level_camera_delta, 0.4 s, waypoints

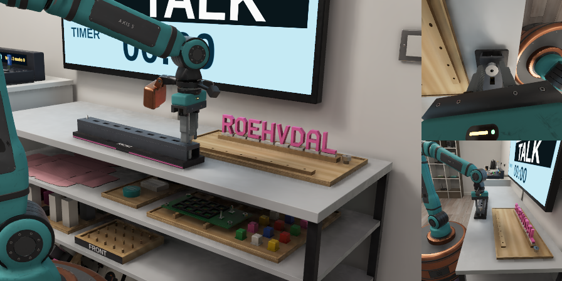R -51 335 1315, 0 100 0, -46 0 -89, 34. Base. Camera 416, 1 25 97, 100 -3 0

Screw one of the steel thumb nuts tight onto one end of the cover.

R500500499500451500500 B500500500
